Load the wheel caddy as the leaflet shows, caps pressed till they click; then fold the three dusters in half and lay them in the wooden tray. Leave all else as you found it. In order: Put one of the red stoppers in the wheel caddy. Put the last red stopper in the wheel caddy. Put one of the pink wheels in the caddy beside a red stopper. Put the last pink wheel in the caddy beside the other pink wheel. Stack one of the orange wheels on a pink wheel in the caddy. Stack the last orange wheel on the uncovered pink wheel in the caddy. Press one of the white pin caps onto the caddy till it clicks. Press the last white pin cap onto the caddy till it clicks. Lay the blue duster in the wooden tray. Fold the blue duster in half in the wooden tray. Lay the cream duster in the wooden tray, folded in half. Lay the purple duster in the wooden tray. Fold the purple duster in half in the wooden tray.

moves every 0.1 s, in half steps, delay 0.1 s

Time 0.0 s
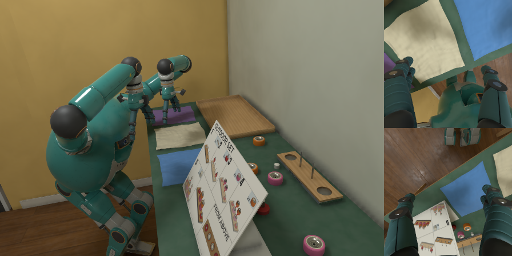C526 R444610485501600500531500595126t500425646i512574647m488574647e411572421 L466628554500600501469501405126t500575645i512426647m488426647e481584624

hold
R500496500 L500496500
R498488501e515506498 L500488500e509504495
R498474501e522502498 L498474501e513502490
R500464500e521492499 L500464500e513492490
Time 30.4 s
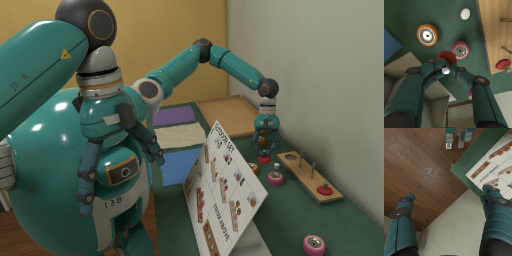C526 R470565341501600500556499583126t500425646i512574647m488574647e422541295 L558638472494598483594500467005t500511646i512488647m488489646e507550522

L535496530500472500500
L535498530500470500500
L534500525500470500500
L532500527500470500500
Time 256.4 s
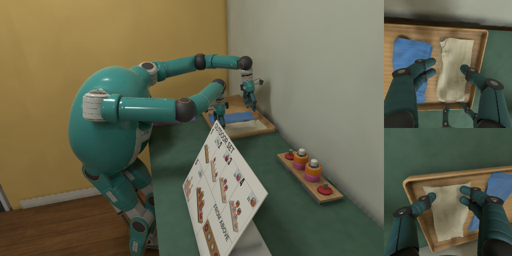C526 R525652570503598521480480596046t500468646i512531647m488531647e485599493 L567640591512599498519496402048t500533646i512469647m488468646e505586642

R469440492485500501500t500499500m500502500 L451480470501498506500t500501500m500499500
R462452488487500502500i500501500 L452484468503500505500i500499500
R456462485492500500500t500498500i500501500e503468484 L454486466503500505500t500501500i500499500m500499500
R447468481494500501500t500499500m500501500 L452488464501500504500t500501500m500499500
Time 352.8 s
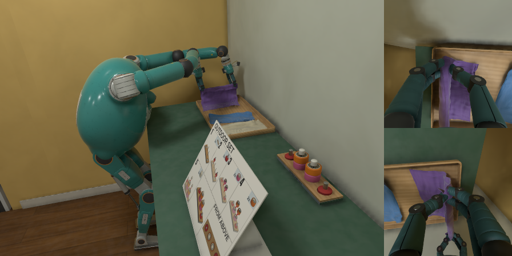C526 R506636677518598512480492598000t500492646i512503647m488504647e484582596 L557639689530595508520502402001t500506646i512491648m488486646e469589704

R495518521 L499518519
R495516516 L500516517501500498500
R495512514 L499512514
R496508509 L500508510
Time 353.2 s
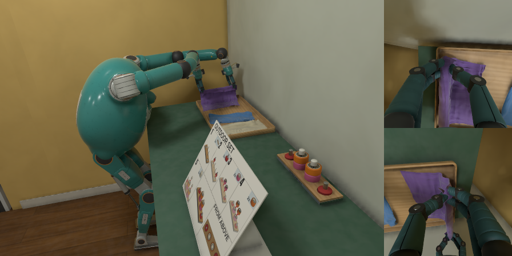C526 R505640681518597514479490597000t500492646i512503647m488504647e481585600 L557643693530595509520503402001t500506646i512491648m488486646e468590706

R496504505
hold
R497502500
L502500501
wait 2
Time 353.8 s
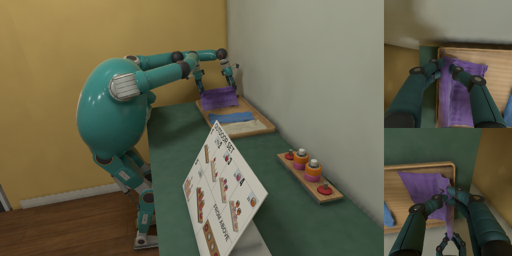C526 R505641682518597514479490597000t500492646i512503647m488504647e480585601 L556643694530595509520503402001t500506646i512491648m488486646e467591707

R498502496 L504502495
R499502492497500500500 L503502490497500500500
R500506483493502500500 L505504484496500499500
R501506478491502499500 L505506479494502498500
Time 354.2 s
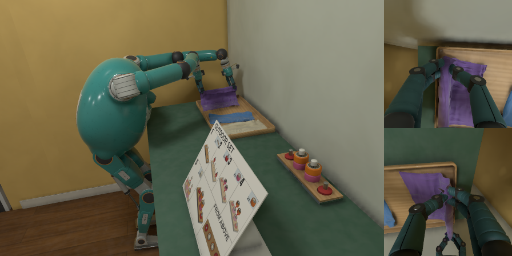C526 R505641681518598512479492597000t500492646i512503647m488504647e480586601 L557644693529595508520502402001t500506646i512491648m488486646e467591706

R502508477490502497500 L505508476491502499500
R502510477490500497500 L505508476491502499500
R499510477490500497500 L505510476491500499500
R500512476488502499500 L503512475491502499500
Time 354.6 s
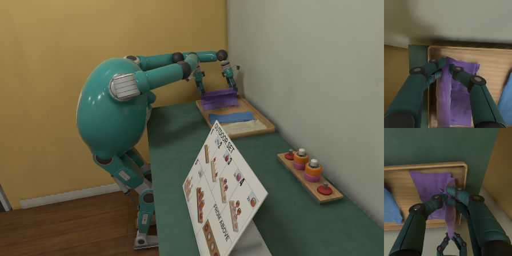C526 R506643676520598505480499598000t500492646i512503647m488504647e481586600 L557646688530595502519496402001t500506646i512491648m488486646e468592706

R502512477488502499500 L503510475491502499500
R501512478491500499500 L505510476491502499500
R501512478491500499500 L505512476493502500500
R502514477491502499500 L504514478493502500500
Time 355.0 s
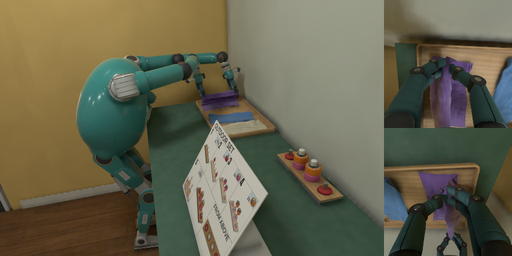C526 R506645671521598498480506598000t500492646i512503647m488504647e482587599 L558648683531595496518490402001t500506646i512491648m488486646e468594705

R500516476491502499500e505498496 L504514478491500499500
R499516477491500499500 L504516478491500499500e502520494
R500514480491500499500 L504516478493502500500
R501516478490502500500 L502516480493502500500
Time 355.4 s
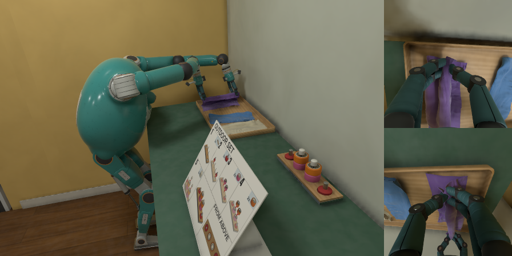C526 R507648666523597492481512597000t500492646i512503647m488504647e483587597 L558651678531594491517485403001t500506646i512491648m488486646e469597704

R501516478490502497500 L504514481491502499500
R500518480490500497500 L502518480491502499500
R500518480491500499500 L502518480493502500500
R498518482491502499500 L504516481493500500500
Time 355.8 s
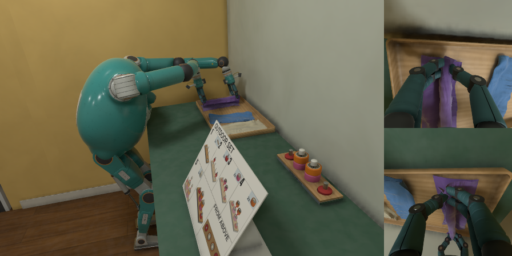C526 R507652662524596485482520596000t500492646i512503647m488504647e483588597 L559655674532594485516479403001t500506646i512491648m488486646e469600702

R500516483491502499500 L505516484493500500500
R498514486493500500500 L502514487494500501500
R498512489494500501500 L501510491494502501500
R499510492496500499500 L503508492
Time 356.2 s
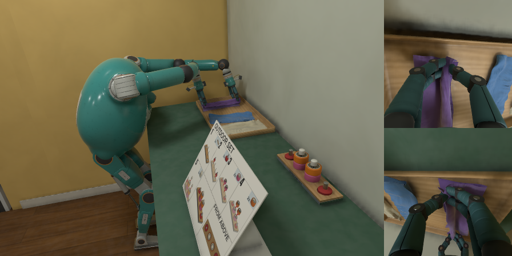C526 R508655658524595480483525595000t500492646i512503647m488504647e483590597 L559658670531593481516475404001t500506646i512491648m488486646e469602701

L502504497
hold
hold
R497502500 L500502500
R497504500 L501504498
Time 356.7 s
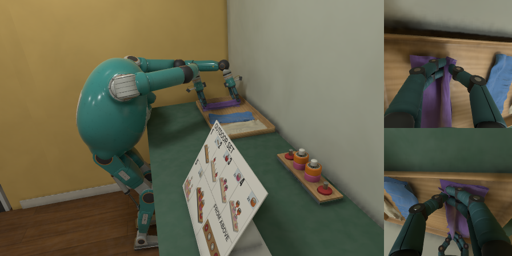C526 R508656657525594479483526595000t500492646i512503647m488504647e483591597 L559658669531593480515474405001t500506646i512491648m488486646e469603700

R498508499502500501500 L501508498
R497510498 L500510497
R497512498 L500512497503500500500
R496512499 L500512497
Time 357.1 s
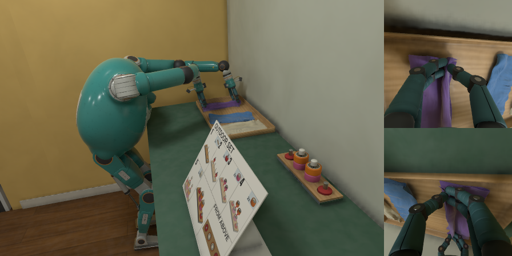C526 R508657657524595479483525595000t500492646i512503647m488504647e484592596 L559660669531593480515474405001t500506646i512491648m488486646e469604700

R496510499 L500510497
R497510498502500501500 L501510498
R497510498 L501508498
L501508498502498501500
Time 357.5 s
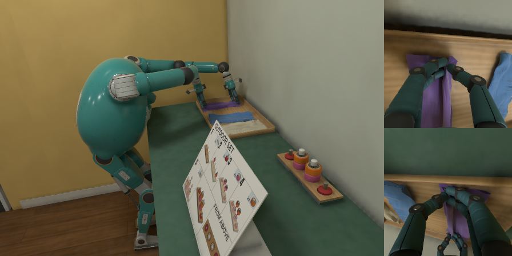C526 R507659657525595479483525595000t500493646i512503647m488504647e484593596 L559661668531593481515475404001t500506646i512491648m488486646e469605700

hold
R497506500500500500500 L502504501500500500500
hold
hold
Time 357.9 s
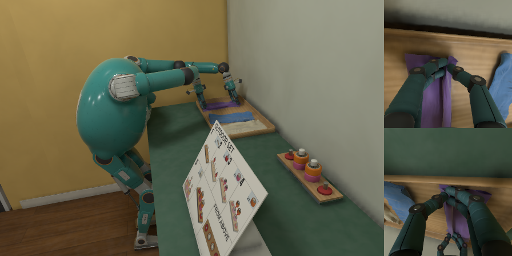C526 R507659657524595480483525595000t500492646i512503647m488504647e484593595 L559662668531593482516476404001t500506646i512491648m488486646e469605700

R497502500t500513494i500491496 L502502501
R497500500t500510495i500494497m500494496 L502500501t500492496i500510496m500506499
R499500502t500499498i500504499m500503499 L502498501t500502498i500501497m500502500
R499500502t500493499i500510500m500509499 Lt500508499i500495498m500500501
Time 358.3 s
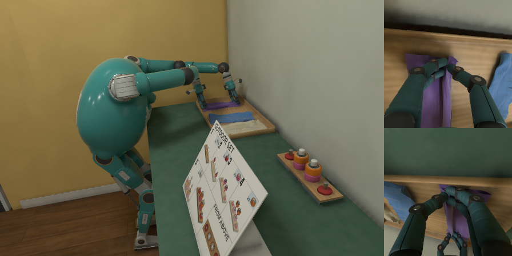C526 R507659657525595480483525595000t500493646i512504647m488505647e484593595 L559662668531593482515476404001t500507646i512492648m488486646e469605700

Rt500492500i500511500m500510500 Lt500509500i500494499
Rt500492500i500510500 Lt500508500i500493500
Rt500497500i500504500 L500500500t500503500i500497500
R501500498t500496500i500504500m500504500 Lt500504500i500496500m500497500
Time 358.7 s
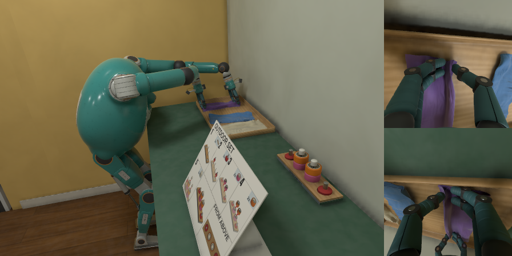C526 R507659657524595480483524595012t500485645i512514646m488514646e484593595 L559662668531593482516476404012t500515645i512486646m488486647e470605700

Rt500497500i500503500m500504500 L500500500i500496500m500496500
R500498500m500503500 L500498500t500503500
R500498500
Rt500495500i500505500m500504500 Lt500504500i500496500m500496500
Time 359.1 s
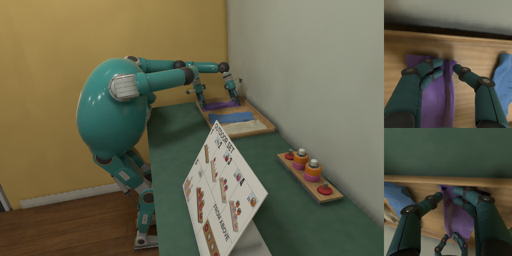C526 R507659657524595480483524595019t500482645i512517646m488518647e484593595 L559662668531593482515476404019t500518645i512483646m488483647e470605700

Rm500504500 Lt500504500i500496500m500496500
R500498500m500504500 L500498500t500504500i500496500m500496500
Rt500496500i500504500m500504500 Lt500504500i500496500m500496500
R500498500
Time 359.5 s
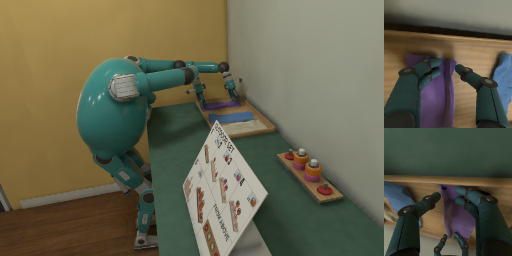C526 R507659657524595480483524595027t500477645i512521646m488521647e484593595 L559661668531593482515476404027t500522645i512479646m488479647e470604700

Rt500498500
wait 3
L499502502
R500502500
L499502504
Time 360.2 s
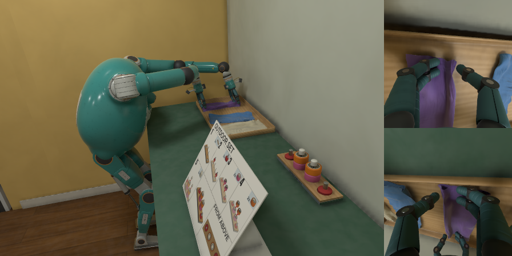C526 R507659657524595480483524595032t500475645i512524646m488524647e484592595 L559661668531593482515476404031t500525645i512476646m488477647e470604700

R500502503 L499500504
L498500506
R499500504 L498500506
L498500506
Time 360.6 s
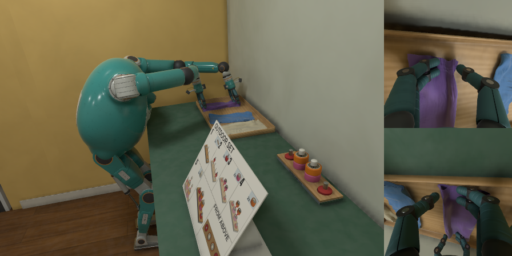C526 R507659657524595480483525595032t500475645i512524646m488524647e484593596 L559661669531593482516476404031t500525645i512476646m488477647e469604700

R498500503 L499500504
R498500503 L501500506
R499500504 L500500507
R499500504 L500500507
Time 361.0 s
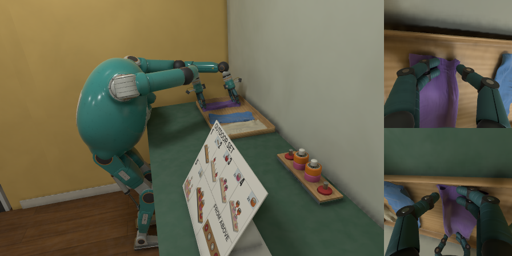C526 R507659658524595480483525595032t500475645i512524646m488524647e483593596 L558661670531593482515476404031t500525645i512476646m488477647e469604701

R499500504 L498502506
R499500504 L499500504
L499500504m500499500
hold
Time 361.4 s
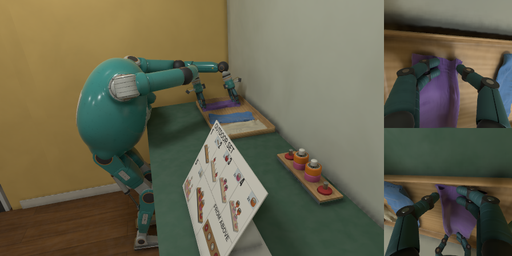C526 R506659659524595480483525595032t500475645i512524646m488524647e483593597 L558662672531593482516476404031t500525645i512476646m488477647e468604702

hold
L500500500
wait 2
R500496500t500499500i500502500m500502500 L500496500t500502500i500498500m500498500
R500490500t500496500i500504500m500505500 L500490500t500504500i500496500m500495500
R500482500m500504500 L501482498t500504500i500496500
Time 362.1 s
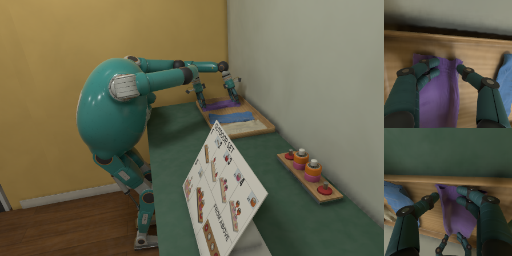C526 R506658659524595480483524595033t500474645i512525646m488524647e483593597 L558661672531593482516476404033t500526645i512476646m488476647e468604702

R501478498t500496500i500504500m500504500 L500478497t500504500i500496500m500496500
R501474498503500500500t500496500i500505500m500504500 L498476499502500501500t500504500i500495500m500496500
R500474500504500501500t500496500m500504500 L499476502t500504500m500496500
R500472500506500502500t500495500i500505500m500505500 L500476500504500501500t500505500i500494500m500495500
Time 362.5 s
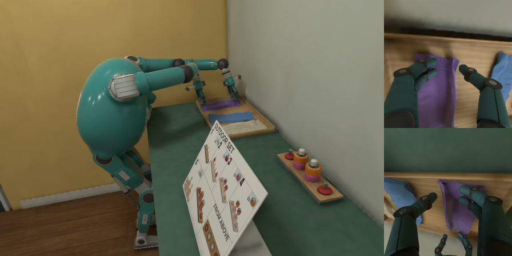C526 R507653659525595481483523596043t500469645i512530646m488529647e484590596 L558656672531594482516477404043t500531645i512471647m488471647e469602702

R502472501506500502500t500496500 L500474500504498501500i500496500
R502472501504500501500t500494500i500506500m500506500e507478490 L499474502504498501500t500506500i500494500m500494500
R500472503504498501500t500496500i500504500m500504500 L498476503t500504500i500496500m500496500
R499470504506498502500t500494500i500507500m500506500 L497476500504500501500t500506500i500494500m500493500
